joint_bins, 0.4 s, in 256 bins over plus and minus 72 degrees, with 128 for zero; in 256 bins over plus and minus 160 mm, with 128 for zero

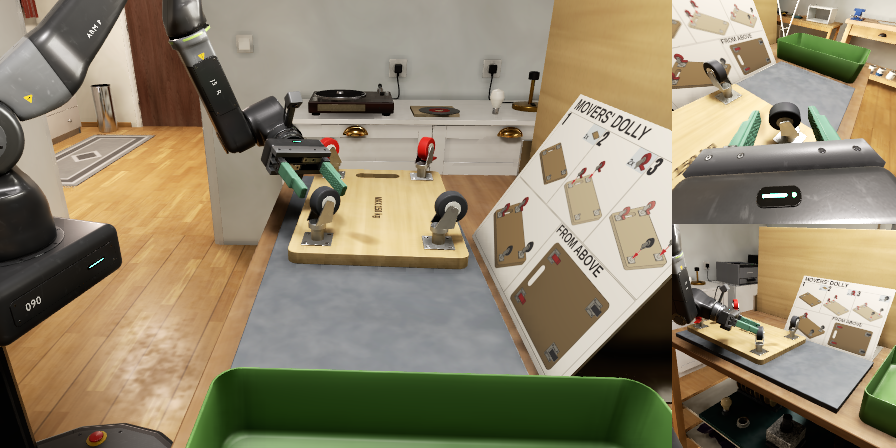R joints -51 54 104 -79 74 148, 515 212 121, 69 -64 -33, -63 -76 16, 68. Torso joints 505. Camera 759 -538 400, -26 88 -40, 96 28 0

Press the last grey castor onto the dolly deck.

117 117 124 141 137 115 158 128
